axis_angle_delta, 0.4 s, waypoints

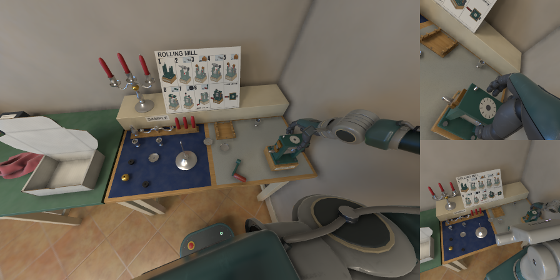R 333 -473 184, -1 1 -100, 98 -21 -1, 67, tips 15 6 124, 24 88 125, 7 88 125, -10 40 65, -22 39 56. Camera 119 -29 664, 55 -18 -82, -31 -95 0

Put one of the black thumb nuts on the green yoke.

position: 0.0 0.0 1.6; rotation: -0.77 -0.54 0.35 0.1; gripper: 6.6; thumb: -0.1 -0.1 0.0; index: 0.0 0.1 0.0; middle: 0.0 0.0 0.0; ring: 0.0 0.0 0.1; little: 0.0 0.0 0.2
